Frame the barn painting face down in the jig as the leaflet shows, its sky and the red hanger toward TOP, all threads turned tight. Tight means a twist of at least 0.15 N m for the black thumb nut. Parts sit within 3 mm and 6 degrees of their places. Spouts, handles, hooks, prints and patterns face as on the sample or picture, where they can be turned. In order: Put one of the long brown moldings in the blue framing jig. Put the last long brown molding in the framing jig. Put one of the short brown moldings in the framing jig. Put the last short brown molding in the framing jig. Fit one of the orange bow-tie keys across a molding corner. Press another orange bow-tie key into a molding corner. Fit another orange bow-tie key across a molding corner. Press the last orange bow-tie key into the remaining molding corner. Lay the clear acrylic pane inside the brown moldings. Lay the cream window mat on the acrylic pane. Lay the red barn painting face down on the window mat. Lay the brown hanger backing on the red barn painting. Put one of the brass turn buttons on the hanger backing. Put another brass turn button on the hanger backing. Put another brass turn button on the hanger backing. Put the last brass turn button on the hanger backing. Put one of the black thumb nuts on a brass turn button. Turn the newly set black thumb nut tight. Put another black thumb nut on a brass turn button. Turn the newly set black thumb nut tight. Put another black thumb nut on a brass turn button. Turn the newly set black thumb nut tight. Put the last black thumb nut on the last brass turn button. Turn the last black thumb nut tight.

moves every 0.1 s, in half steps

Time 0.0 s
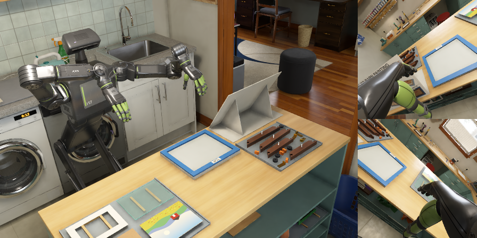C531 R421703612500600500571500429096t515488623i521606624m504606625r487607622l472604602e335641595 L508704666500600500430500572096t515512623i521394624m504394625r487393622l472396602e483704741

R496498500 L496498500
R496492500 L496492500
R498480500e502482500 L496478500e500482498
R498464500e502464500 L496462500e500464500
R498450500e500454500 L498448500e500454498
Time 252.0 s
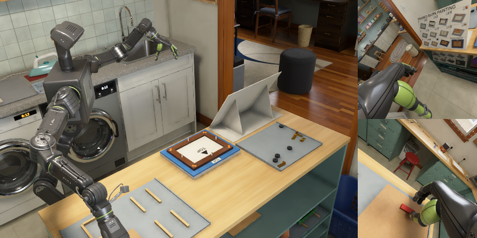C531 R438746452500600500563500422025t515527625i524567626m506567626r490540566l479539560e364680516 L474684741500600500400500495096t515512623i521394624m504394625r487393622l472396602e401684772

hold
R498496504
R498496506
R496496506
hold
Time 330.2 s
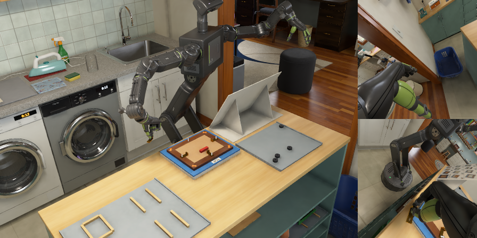C531 R452740621505600497554500584000t515536624i517552626m506545563r490543556l478541551e452668667 L678684777500600500416500555096t515512623i521394624m504394625r487393622l472396602e637684847

B499501466
B499500474
B499500483
B499500491
hold
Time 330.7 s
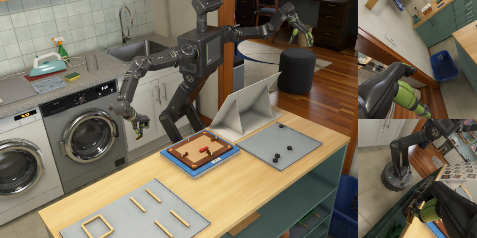C531 R440740627504600497560500580000t515536624i517552626m506545563r490543556l478541551e442668674 L678684767500600500421500561096t515512623i521394624m504394625r487393622l472396602e643684838

hold
R504496500500502500500
R522494491500512500500
R543492479500524500500
R571488464500540500500
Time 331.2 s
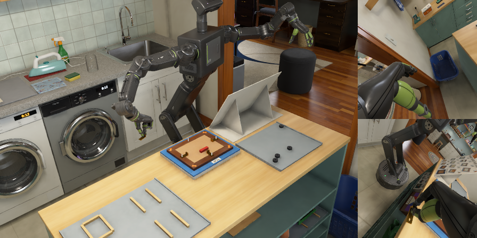C531 R447739624504600497569500572000t515536624i517552626m506545563r490543556l478541551e443668674 L678684767500600500421500561096t515512623i521394624m504394625r487393622l472396602e642684838

R591486456498552500500
R599486453498558500500
R599486455498560502500
R595486461498560500500
R587488470498560500500
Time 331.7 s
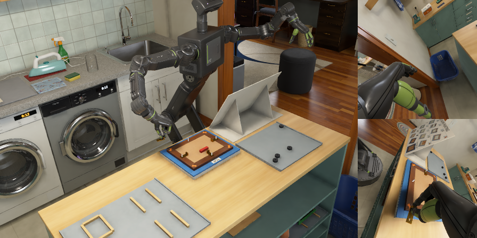C531 R472736612500600495596501527000t515536624i517552626m506545563r490543556l478541551e442667674 L678684767500600500421500561096t515512623i521394624m504394625r487393622l472396602e642684838

R579490480500560500500
R574492488498560500500
R566496496498560500500
R560496502498560500500
R554498511498560500500
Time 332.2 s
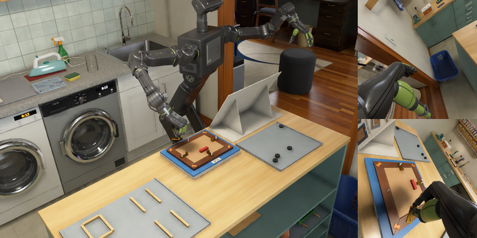C531 R491735609496600496596502472000t515536624i517552626m506545563r490543556l478541551e440661679 L678684767500600500421500561096t515512623i521394624m504394625r487393622l472396602e643684838

R549500519498560502500e508442512
R539502525500558500500e522426505
R533502529500554500500e540414499
R525504527498546500500e556414491
R519506524498536498500e572418482
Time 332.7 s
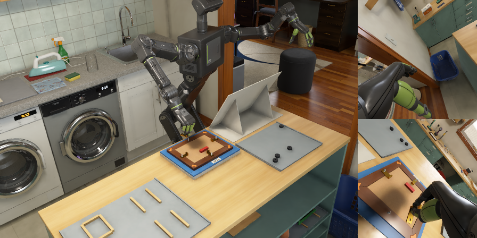C531 R500737616494600498573503431000t515536624i517552626m506545563r490543556l478541551e448642679 L678684767500600500421500561096t515512623i521394624m504394625r487393622l472396602e643684838

R515506522500528498500
R515508522500526498500
R513518520500524500500
R510532516500518500500
R504532510500510500500
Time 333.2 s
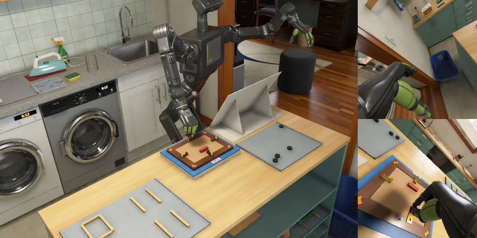C531 R504743621494600500557503418000t515536624i517552626m506545563r490543556l478541551e476626671 L678684767500600500421500561096t515512623i521394624m504394625r487393622l472396602e642684838

hold
hold
R496498502
hold
R500498500500502500500
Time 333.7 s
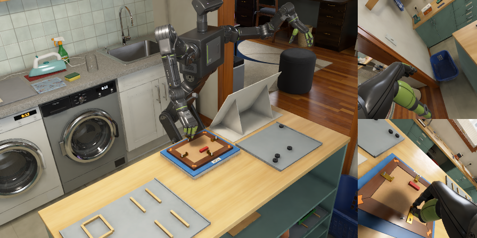C531 R503744621494600500556503417000t515536624i517552626m506545563r490543556l478541551e478627669 L678684767500600500421500561096t515512623i521394624m504394625r487393622l472396602e642684838

hold
hold
R502500510500500496500
R506502514500502494500
R504506512500502492500
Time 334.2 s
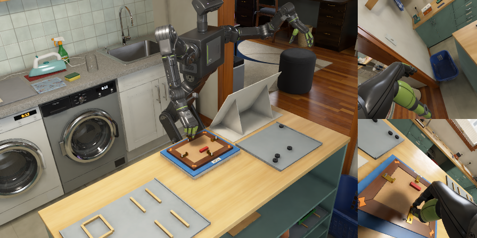C531 R504745622497600500555502417000t515536624i517552626m506545563r490543556l478541551e478627669 L678684767500600500421500561096t515512623i521394624m504394625r487393622l472396602e642684838

R502508506500502492500
R500508504
R498504500500500498500
R498504500
R498504500
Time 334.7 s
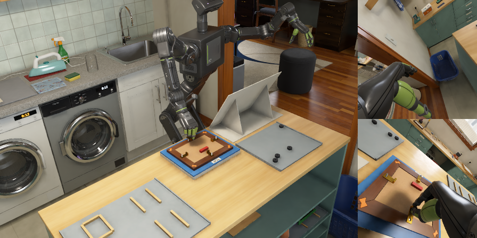C531 R505747622500600500555500416000t515536624i517552626m506545563r490543556l478541551e476630668 L678684767500600500421500561096t515512623i521394624m504394625r487393622l472396602e642684838

hold
R498500502
R498502502
R498504502
R500502502
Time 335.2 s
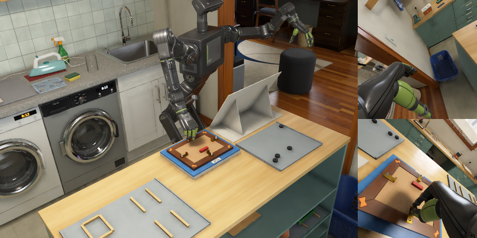C531 R504748622500600500555500416000t515536624i517552626m506545563r490543556l478541551e476631667 L678684767500600500421500561096t515512623i521394624m504394625r487393622l472396602e642684838

hold
hold
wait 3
R496498500
hold
hold
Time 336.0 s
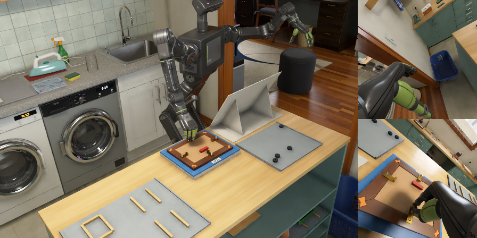C531 R504748622500600500555500416000t516536624i517552626m506545563r490543556l478541551e476631667 L678684767500600500421500561096t515512623i521394624m504394625r487393622l472396602e642684838

hold
R500504502500498500500
R500512504500494500500
R500514504
R500510502500496500500
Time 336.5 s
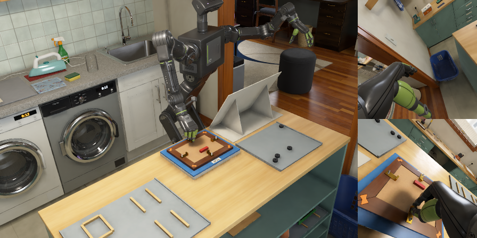C531 R504751622500600500557500418000t516536624i517552626m506545563r490543556l478541551e475633666 L678684767500600500421500561096t515512623i521394624m504394625r487393622l472396602e642684838

R500506500
hold
hold
hold
R498498502
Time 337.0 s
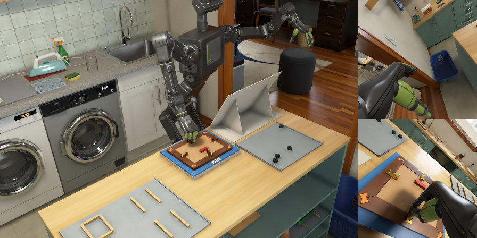C531 R505752622500600500558500418000t516536624i517552626m506545563r490543556l478541551e474634665 L678684767500600500421500561096t515512623i521394624m504394625r487393622l472396602e642684838

hold
hold
Rt502511497i500493498
Rt501504499i500498499
Rt500499500i500501500
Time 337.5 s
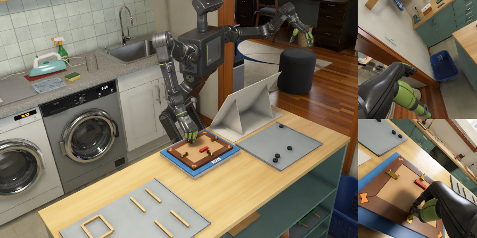C531 R504752622500600500558500418000t515537624i517554626m506545563r490543556l478541551e474634665 L678684767500600500421500561096t515512623i521394624m504394625r487393622l472396602e642684838

Rt500496500i500502500
Rt500494500i500504500
Rt500490500i499512500m500499505r500498504l500499502
Ri499509500m500498507r500499504l501498505
Rm500499504r500498507l500499504
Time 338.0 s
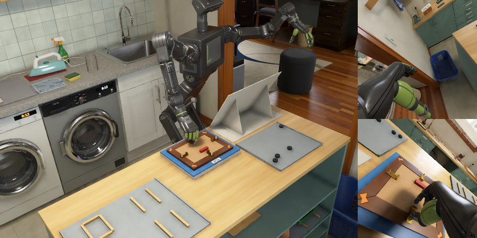C531 R505752622500600500558500418011t515528624i516564626m507544569r490542560l478540555e474634665 L678684767500600500421500561096t515512623i521394624m504394625r487393622l472396602e642684838

Ri499500499m500498504
Rm500499504r500500503l500500502
R498494504r500500502
R498476504t499497500r500500502
R500456502500498500500m500501502l500500502
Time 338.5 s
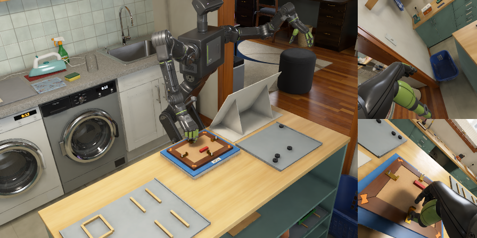C531 R504749622500600500558500419012t515526624i515563625m507543573r490541565l478540557e474633666 L678684767500600500421500561096t515512623i521394624m504394625r487393622l472396602e642684838

R508454494500490498500t499500500r500500502
R512464486500482500500t500504500l501500501
R511474480500480500500l501500501
R511476480500480500500t501504500
R517482476500472500500t500502500l500499501e408592518
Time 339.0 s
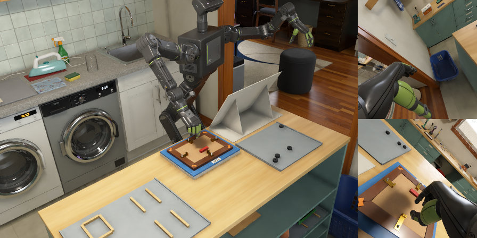C531 R508741618500600500571500429008t515530624i515563625m507543574r490541566l479540559e454639674 L678684767500600500421500561096t515512623i521394624m504394625r487393622l472396602e642684838

R525490467500462500500e440604498
R533496461502454500500e473602477
R539498457500446500500
R541496453500442500500
R539498453500442500500
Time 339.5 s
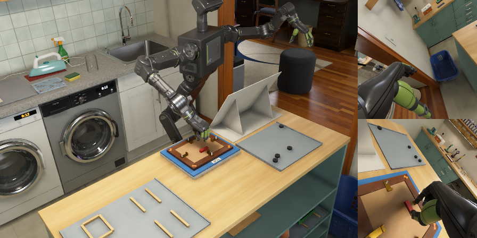C531 R517740606500600501595500469008t515530624i515563625m507543574r490541566l478539560e449666668 L678684767500600500421500561096t515512623i521394624m504394625r487393622l472396602e642684838

R537496457498446500500
R527498471498460500500
R516498482500474500500
R506496494500488500500
hold
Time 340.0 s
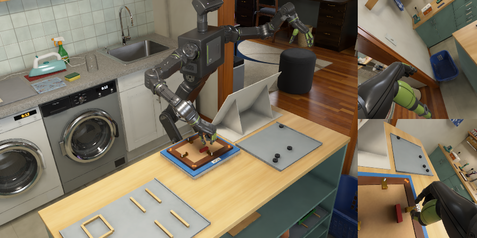C531 R523740599500600501600500496008t515530624i515563625m507543574r490541566l478539560e459680659 L678684767500600500421500561096t515512623i521394624m504394625r487393622l472396602e642684838

hold
R498498502
B500499501
B500496511
B501491528
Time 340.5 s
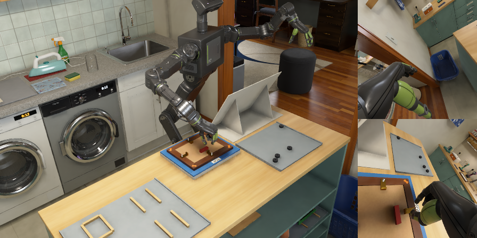C531 R524740599500600500600500496008t515530624i515563625m507543574r490541566l478539560e460680658 L678684768500600500420500560096t515512623i521394624m504394625r487393622l472396602e641684839

B502486546
B503482558
B504480563
B504480561
B503483553
